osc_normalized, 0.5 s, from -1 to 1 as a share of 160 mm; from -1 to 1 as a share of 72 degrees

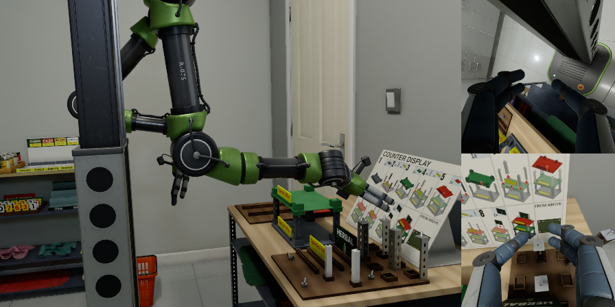R 630 -144 169, 84 -1 -55, -1 -100 0, 30, tips 0 -24 145, 12 23 147, -12 23 147. L 76 130 164, -21 -64 -74, -24 77 -59, 40, tips 0 29 146, 12 -28 146, -12 -28 147. Base. Camera 19 -1122 474, 18 97 -14, 98 -19 -3

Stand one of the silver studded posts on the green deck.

[0.000, 0.003, -0.037, 0.000, 0.000, 0.000, 0.52, 0.000, 0.000, 0.000, 0.000, 0.000, 0.000, 0.000, 0.000, 0.000, 0.000, 0.000, 0.000, 0.000, 0.000, 0.000, 0.36, 0.000, 0.000, 0.000, 0.000, 0.000, 0.000, 0.000, 0.000, 0.000, 0.000, 0.000, 0.000]
